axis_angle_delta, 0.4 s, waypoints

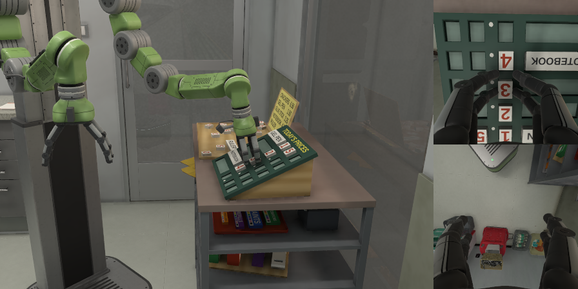R 494 -229 210, 0 0 -100, 61 80 0, 126, tips 18 -74 147, 18 74 147, -18 74 147, -18 -74 147. L 596 316 89, 12 17 -98, -77 64 2, 22, tips 18 19 147, 18 -19 147, -18 -20 147, -18 19 147. Base. Camera 1389 -689 565, -65 69 -32, 73 69 1

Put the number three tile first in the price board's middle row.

right position: 0.0 0.0 0.0; rotation: 0.12 -0.99 0.01 0.1
left position: 0.1 0.1 -0.3; rotation: 0.28 -0.93 -0.25 0.1; gripper: 2.2; thumb: 0.0 0.0 0.0; index: 0.0 -0.1 -0.1; middle: 0.0 0.6 -0.2; ring: 0.0 -0.5 -0.1
base: 0.0 0.0 0.0
